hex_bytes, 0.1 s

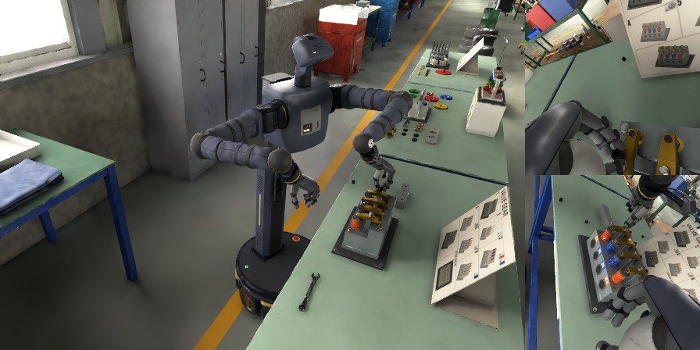R 153 736 1015, 0 100 0, 91 0 43, 24, tips 15 27 124, 23 66 126, 7 66 126, -10 40 66, -21 39 59. L 479 788 1204, 0 100 0, -97 0 -24, 6, tips 15 -36 124, 23 -59 126, 6 -55 125, -10 -42 57, -22 -41 52. Base. Camera 1823, 1 53 85, 100 -3 0

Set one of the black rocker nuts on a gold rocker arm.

800800800800800800C1B800800800800800800800800800800800800800800800805800812800800800FFF800800800800800800800800800800800800800800800800800800
